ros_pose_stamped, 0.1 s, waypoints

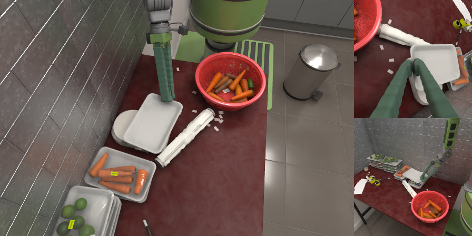R 190 539 882, -21 52 -83, 17 85 50, 4. Camera 39 1055 1607, 12 -51 -85, -98 -21 0
pose: {position: {x: 0.1896, y: 0.5387, z: 0.8820}, orientation: {x: -0.053, y: -0.954, z: -0.268, w: 0.124}}
gripper: {position: 0.0044}

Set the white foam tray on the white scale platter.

pose: {position: {x: 0.2155, y: 0.5271, z: 0.8766}, orientation: {x: -0.047, y: -0.955, z: -0.264, w: 0.123}}
gripper: {position: 0.0024}
